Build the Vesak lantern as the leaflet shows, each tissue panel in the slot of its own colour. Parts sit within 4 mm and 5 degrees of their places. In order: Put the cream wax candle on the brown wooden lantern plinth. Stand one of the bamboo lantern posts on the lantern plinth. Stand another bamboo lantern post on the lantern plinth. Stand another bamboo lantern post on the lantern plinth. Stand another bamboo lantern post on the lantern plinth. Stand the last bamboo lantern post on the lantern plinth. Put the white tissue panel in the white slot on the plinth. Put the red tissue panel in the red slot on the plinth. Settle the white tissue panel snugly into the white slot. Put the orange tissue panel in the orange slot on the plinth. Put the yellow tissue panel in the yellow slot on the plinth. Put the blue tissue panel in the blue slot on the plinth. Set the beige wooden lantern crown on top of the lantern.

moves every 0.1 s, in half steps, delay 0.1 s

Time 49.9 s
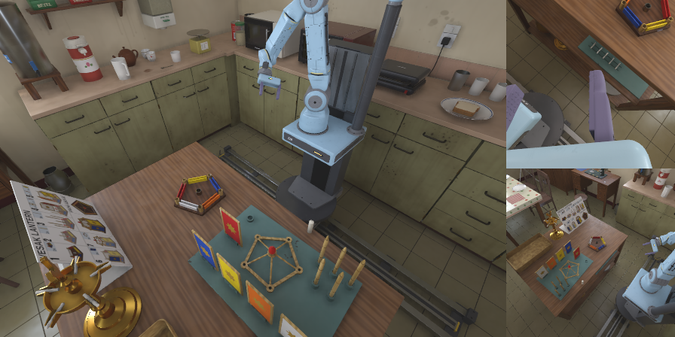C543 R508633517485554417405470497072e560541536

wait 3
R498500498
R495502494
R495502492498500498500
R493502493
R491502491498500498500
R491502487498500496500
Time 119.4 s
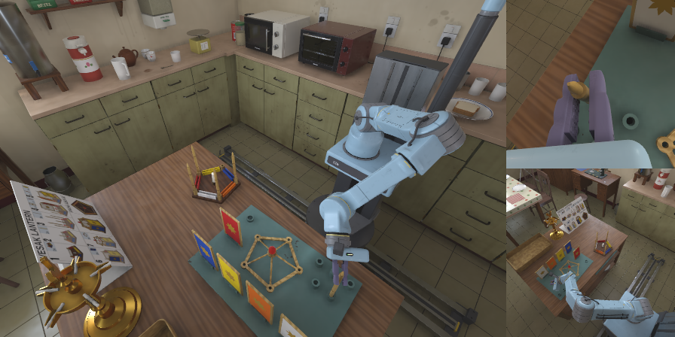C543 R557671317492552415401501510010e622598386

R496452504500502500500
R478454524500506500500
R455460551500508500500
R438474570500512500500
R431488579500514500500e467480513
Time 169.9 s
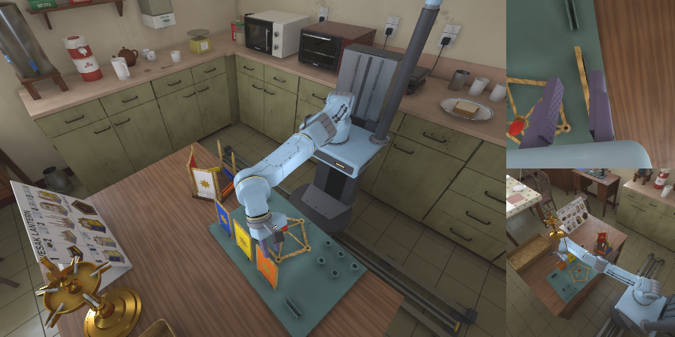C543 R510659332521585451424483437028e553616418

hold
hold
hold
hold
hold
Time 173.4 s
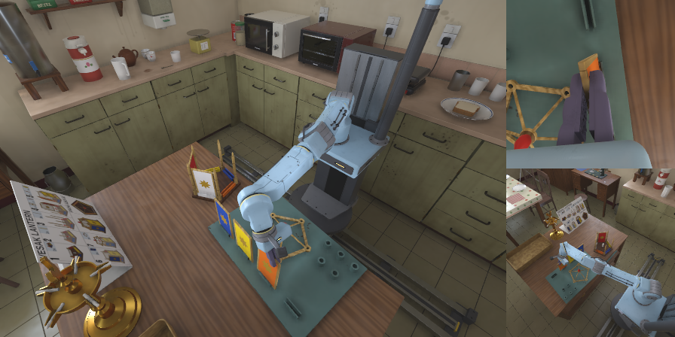C543 R515672332528586457422494437004e552623417

hold
hold
hold
hold
hold
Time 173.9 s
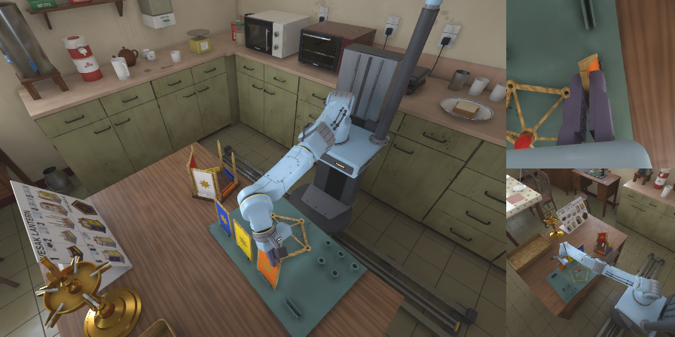C543 R515672332528586457422494437004e552623417

R500490500
R502478500
R502466502
R502460504
R504464516500504500500
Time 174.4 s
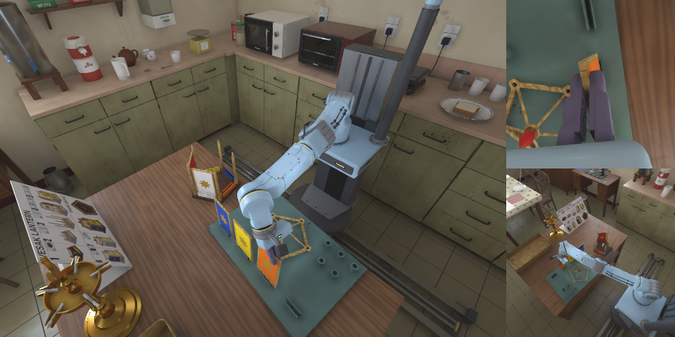C543 R515668332528586457422494437004e552621417

R503468530500510500500
R506470538500512500500
R500470542500514498500e547436506
R486468562502522498500
R470464581502530498500
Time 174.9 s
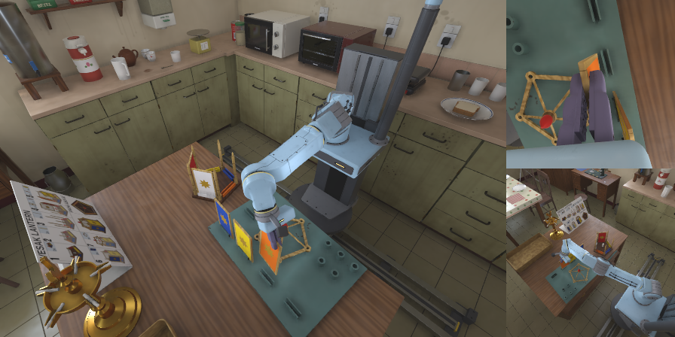C543 R516659340524586455417494444004e563604418

R459462592500534498500
R452462591500536498500
R450462589502536498500
R448462589502534498500
R446462590502534500500e507462527
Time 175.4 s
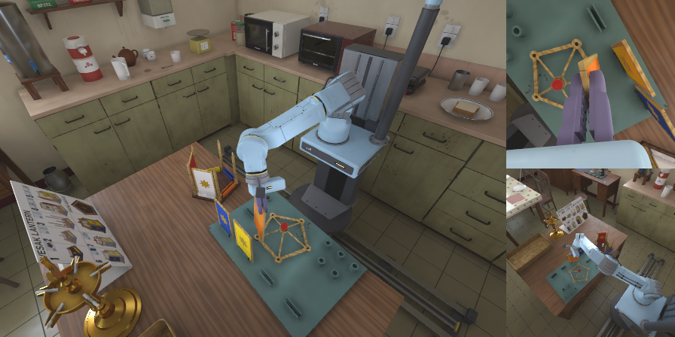C543 R505649363511585449404496473004e569585426

R446462590502534498500e504468524
R446462588500534498500
R444462588500536498500
R444462590502536498500
R446462590502534498500
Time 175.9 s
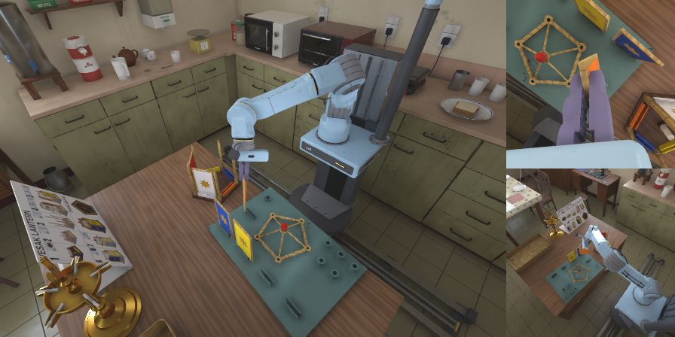C543 R490639388496586449400498505004e569576434

R446462588500534498500
R444462588500534500500
R444462590500534500500e484492518
R444466590502534498500
R448478585502534498500
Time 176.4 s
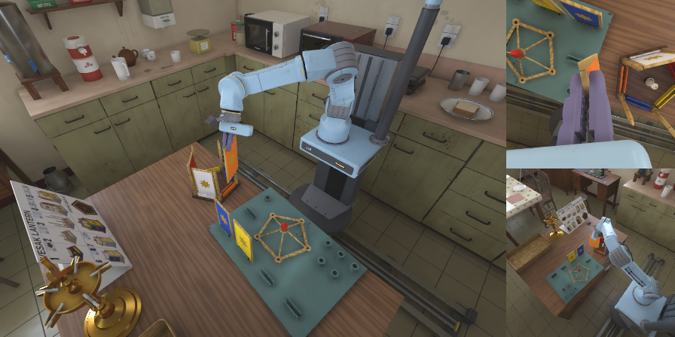C543 R475628413481586453407500537004e565571441

R451496579500530498500
R470538547500518500500
R489578515
R502598498e485536471
R502598500500500500500e483540469
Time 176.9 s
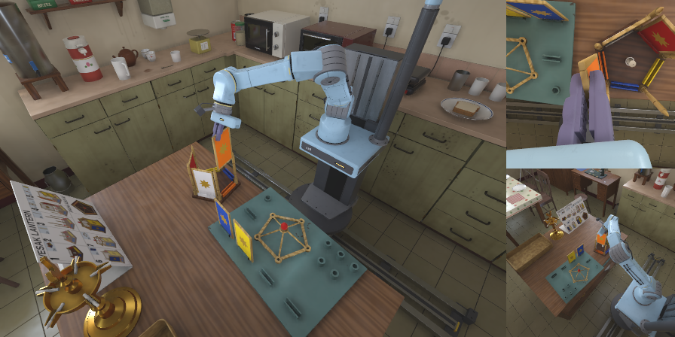C543 R465634429472587458417501556004e559573441

R500600500e479542474
R500596498e478542476
R502576500e482536482
R502558500
R500530500
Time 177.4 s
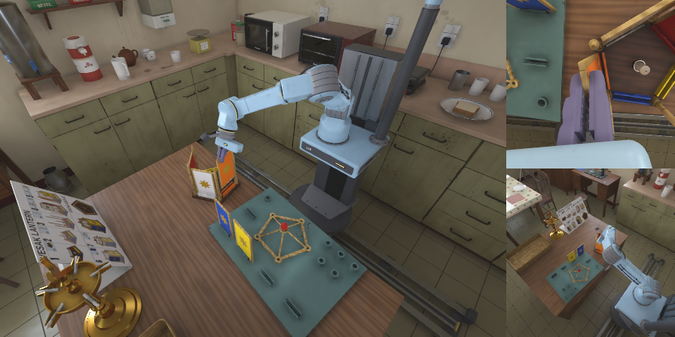C543 R465659428472586458417501556004e553584434

R500508500
hold
hold
hold
hold
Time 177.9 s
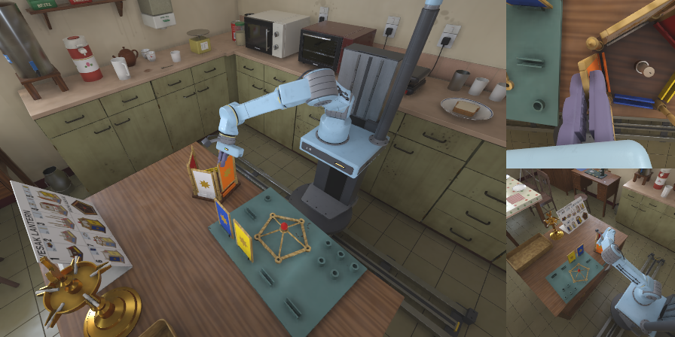C543 R465663428472587458417501556004e552586433

hold
hold
hold
hold
R500514498
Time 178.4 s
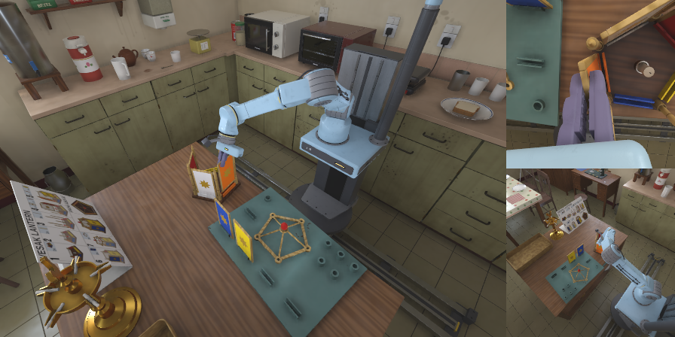C543 R465663428472586458417501556004e552586433

R500526498
R496522500
R494510505
R492504505
R492504505
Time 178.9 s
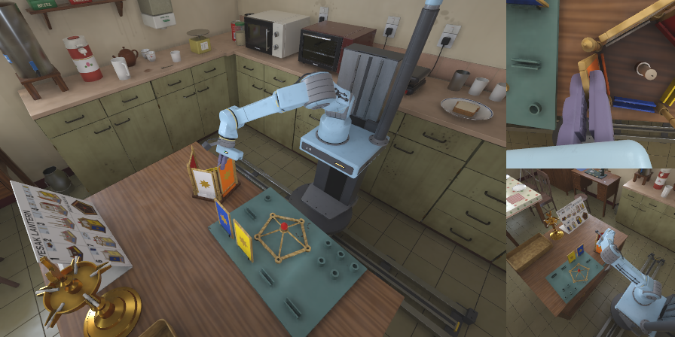C543 R464667429472587458417501556004e551589433

R494510505
R498516502
R500524498
R502528498
R500518500
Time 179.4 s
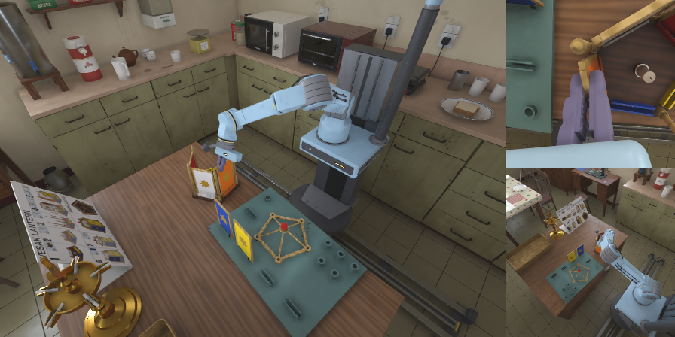C543 R463671429472586458417501556004e549591433

hold
hold
hold
hold
hold
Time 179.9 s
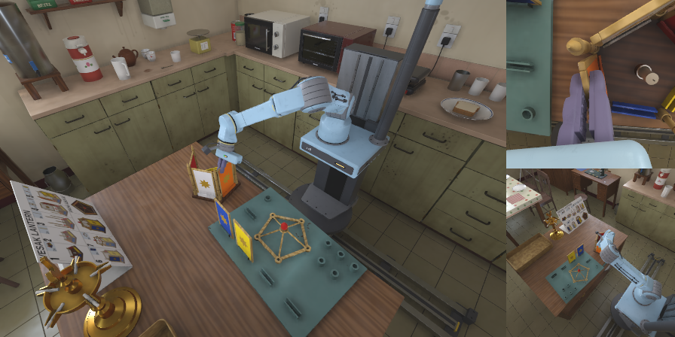C543 R463672429472586458417501556004e548592432

hold
hold
hold
hold
hold
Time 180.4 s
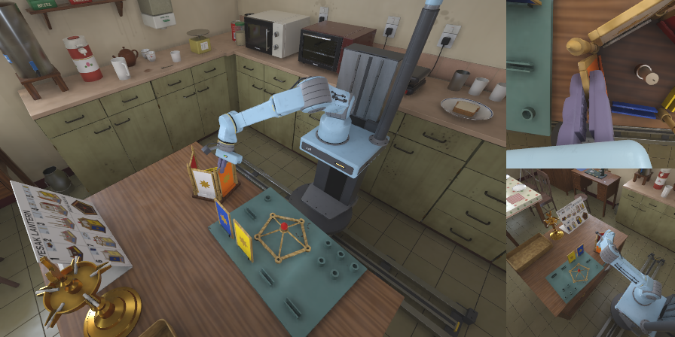C543 R463672429472586458417501556004e548592432

hold
R498504500500500500503
hold
R500504500500500500515
hold
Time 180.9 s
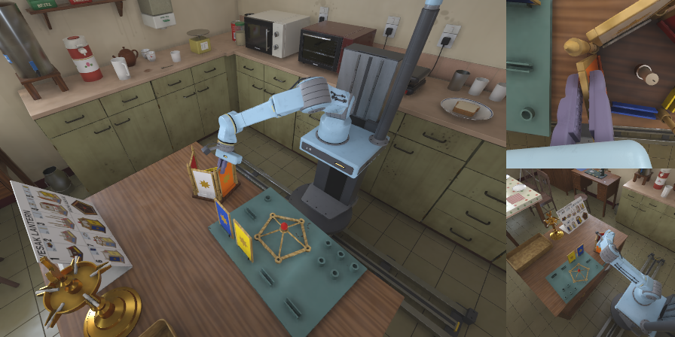C543 R463673429472586458417501556008e548592432

hold
hold
R498498500
R494498503
R492494505
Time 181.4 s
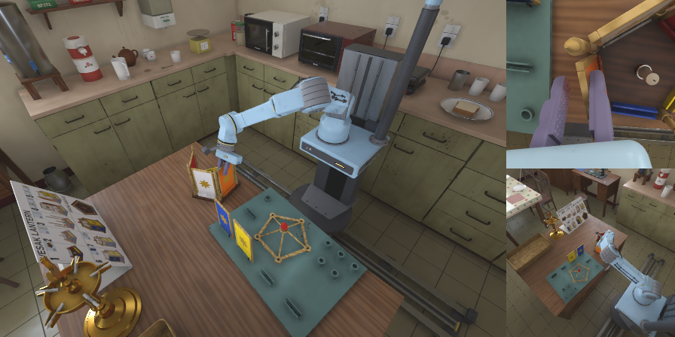C543 R463673429472586458417501556021e548592432

R494482505
R498466502
R500448500
R502438496500498500500e517470510
R509440473500486500500e519474508
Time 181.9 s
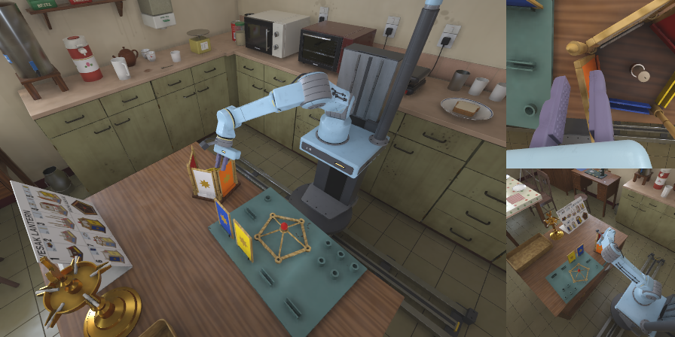C543 R462666430472586458417501556021e549588435

R519452448500474500507
R526468431500468500500
R529484427500464500500
R529496425500464500500
R529500425500464500500
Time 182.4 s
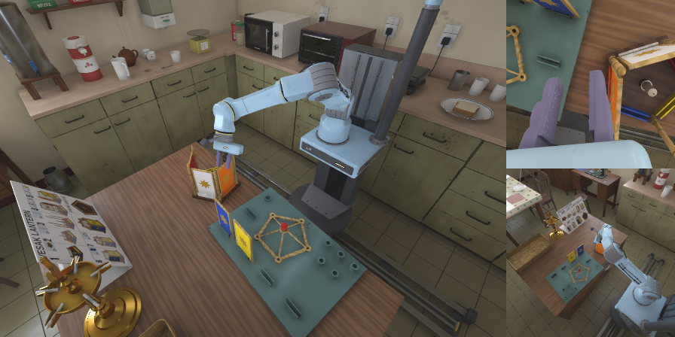C543 R467655416483586453406501535028e553583436

R529502425500464498500
R527502427500464500500
R527504427500464500500
R529506427500464500500e493524485
R529508429500464500500e490528483
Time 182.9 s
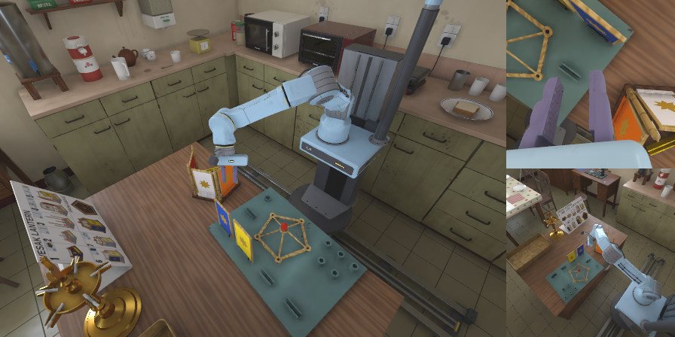C543 R475655396500586450400501502028e552586434

R529508427498464500500
R529508429498464500500
R527508429500464500500
R529508429500464500500
R529510427500464500500
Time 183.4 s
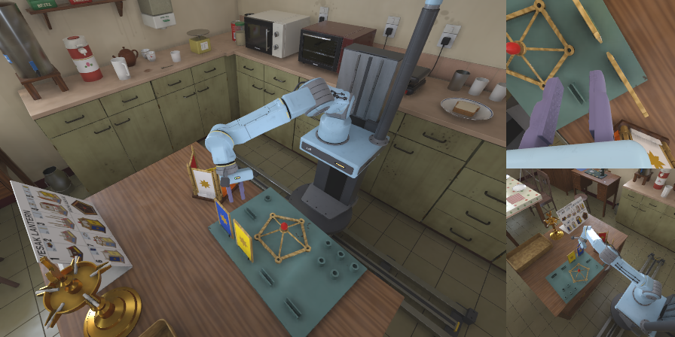C543 R483657376517586452405500468028e548594430

R527510429500464500500
R524510433500466498500
R521508446498474498500
R514506462498482500500
R510500481
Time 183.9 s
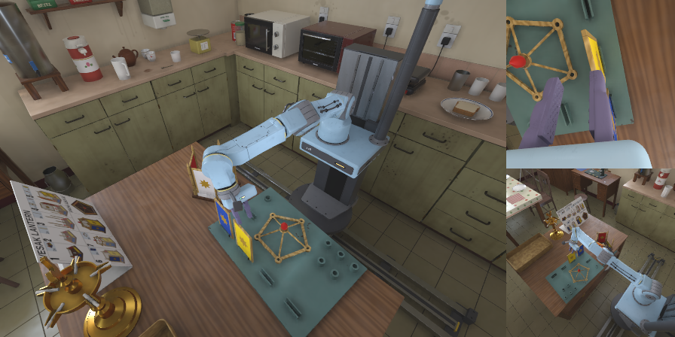C543 R490659358531586460420501440028e539611428

R501500494500498500500
hold
hold
hold
hold
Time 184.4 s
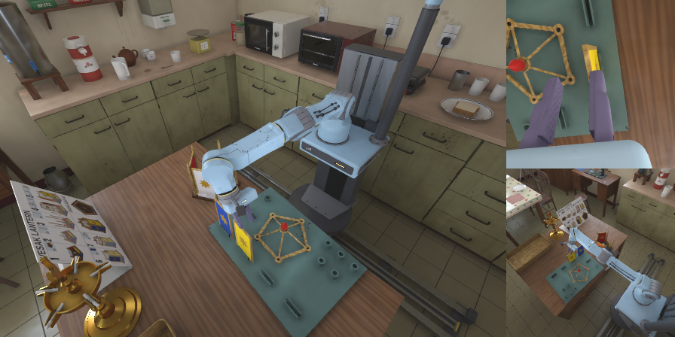C543 R491659356532586461422501437028e537616428

R505516491
R509532485
R509542485500498500500
R507544491
R508542497
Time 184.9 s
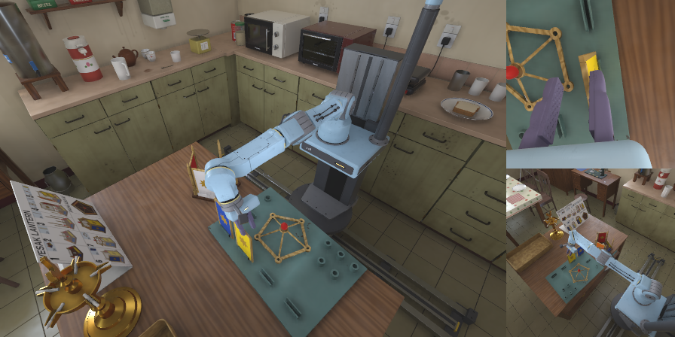C543 R493666353533586461423500436028e537619427

R508534501
R504518504
R500506502
hold
R500500500500500500479
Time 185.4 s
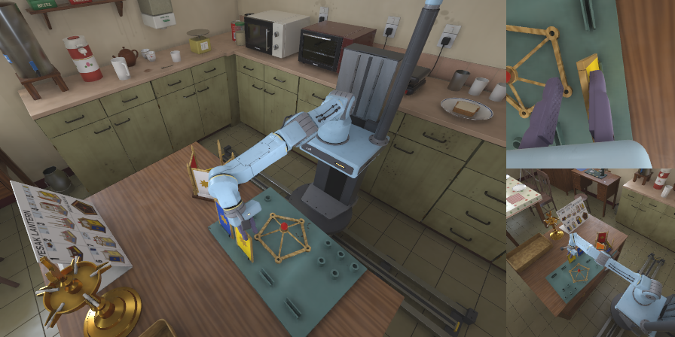C543 R494672353533586461423500436028e539620425

hold
hold
hold
R500500500500500500497
hold
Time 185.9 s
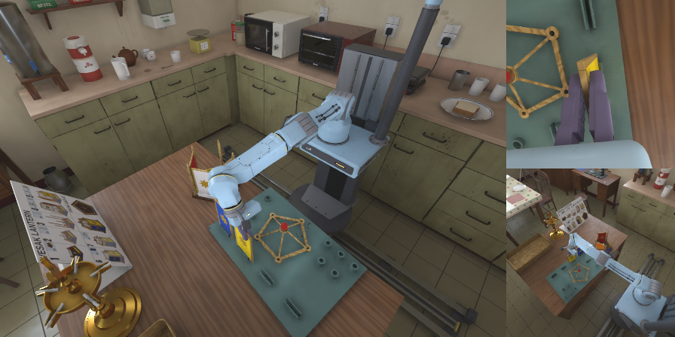C543 R494672353533586461423500436005e539620425

hold
R498490500
R498478500
R500466500
R502456502500502500500
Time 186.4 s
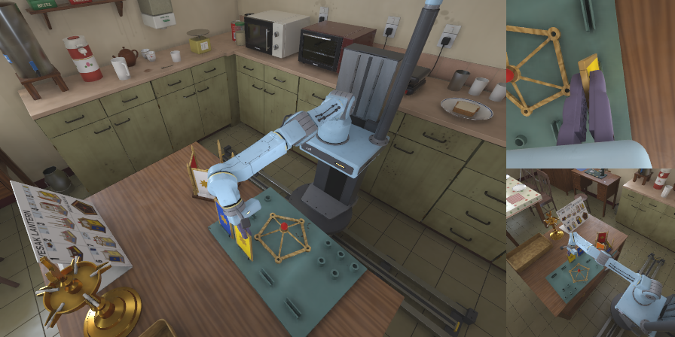C543 R494669353533586461423500436004e539619426

R503434510500510500500
R506416518500520500500e546420502
R507412529500530500500e560406500
R504420538500536500500
R495430549500538500500
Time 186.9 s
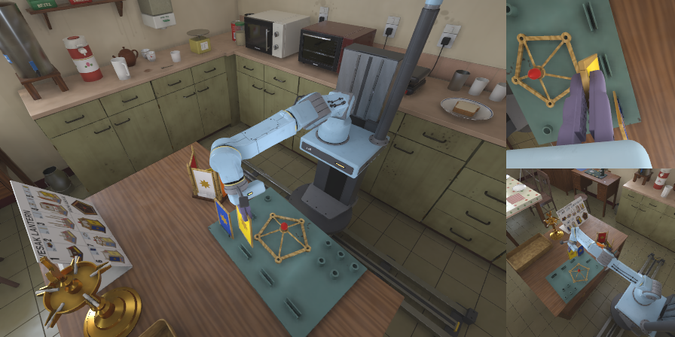C543 R495650358526586456413501451004e547603426

R485440556500536500500
R478448562500536500500
R474452567500536500500
R468456569500536500500
R465460572502536500500
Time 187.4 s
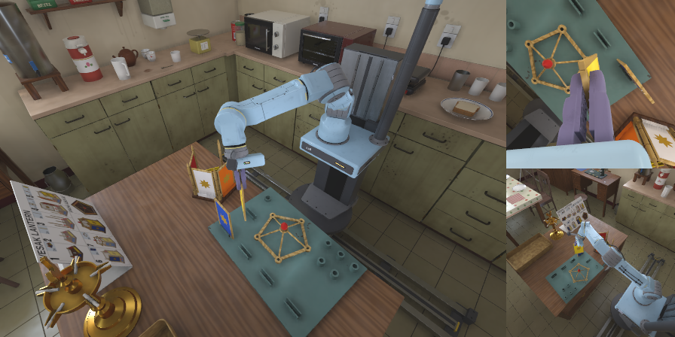C543 R490634375509586449401501484004e559583432

R463464578502538500500
R459466580500538500500e514472519
R457470580500536500500e509480515
R455474581500536500500
R456476583500538500500
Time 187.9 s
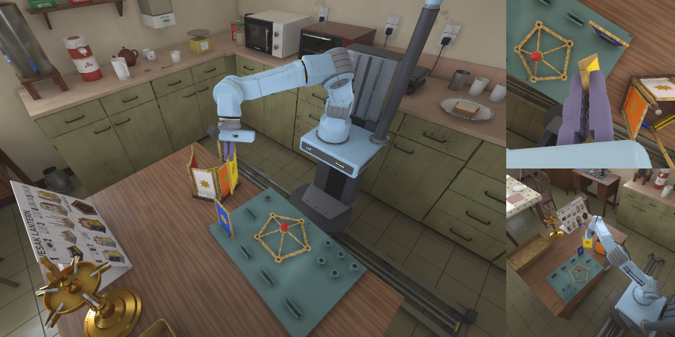C543 R479625396491586450402501519004e563574438

R454478583500538500500
R452480583502536500500
R452484583502536500500
R450488583500538500500
R451492581500538502500
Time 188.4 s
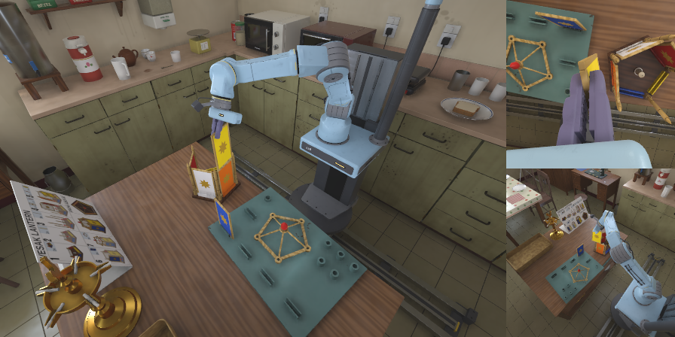C543 R466620419475586456415502552004e561571443

R449496581502536502500e474516500
R447498581500536500500e468520501
R446500582500536500500e462520504
R446502584500538500500
R446506582500538500500
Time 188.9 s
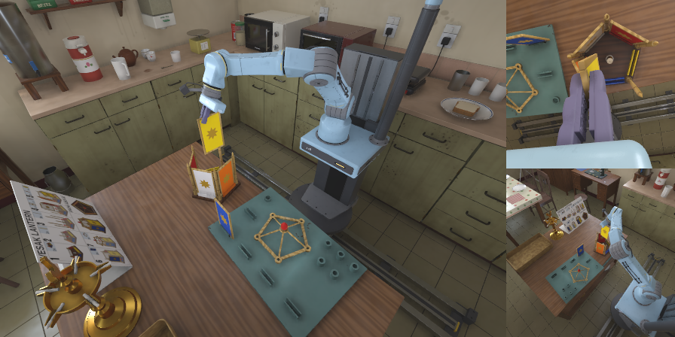C543 R451619442461586468438501578004e553574444

R445512580500536500500
R449524575500534500500
R458542562500528502500
R475568537500516502500
R493586513e484540477
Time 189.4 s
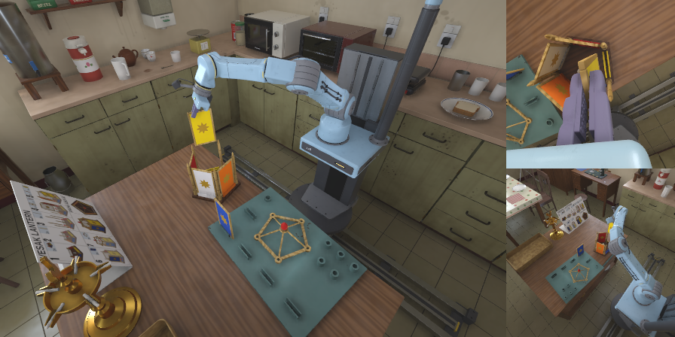C543 R438627461453586481465502594004e540582446

R500594500
R500598498
R500598500
R502594500
R502576500
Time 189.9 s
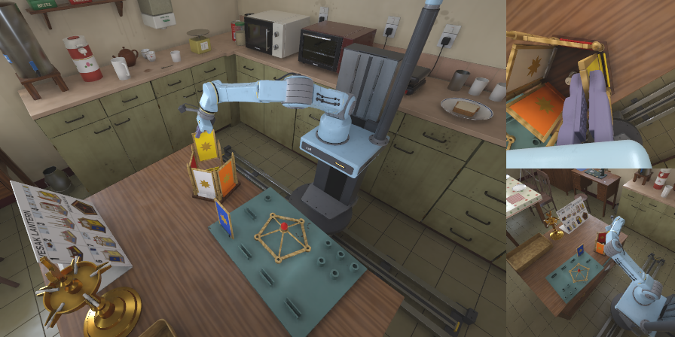C543 R438653462453586481465502594004e536593441

R500554500
R500530500
hold
hold
hold
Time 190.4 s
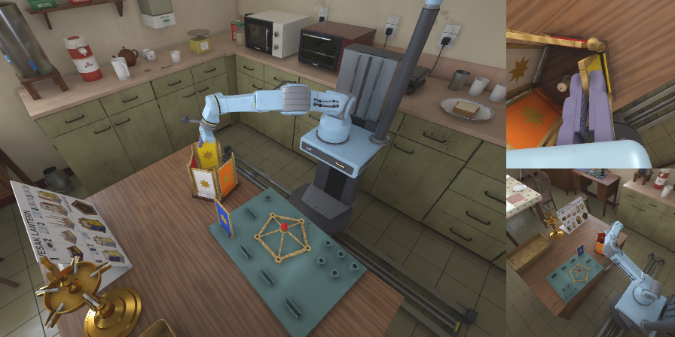C543 R438663462453586481465502594004e534599439

R500514498502502498500e497516492
R500526498e495524490
R498522502
R497506508
R497502510
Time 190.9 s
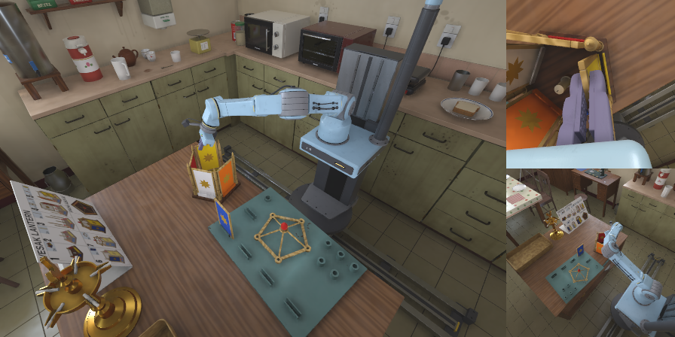C543 R438667462454587482466501594004e533602438

R497506508
R499510506
R498516502
R500524498
R500528498
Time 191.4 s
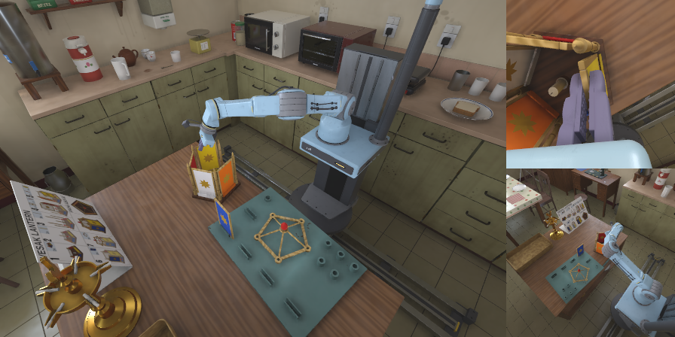C543 R437670464454587482466501594004e532603438

R500518500
hold
hold
hold
hold
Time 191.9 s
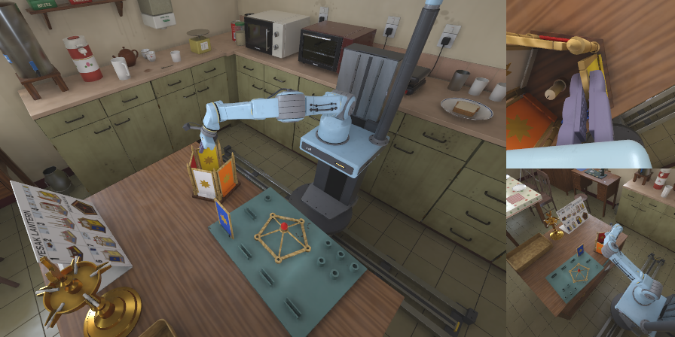C543 R437673463454587482466501594004e531605438

hold
hold
hold
hold
hold
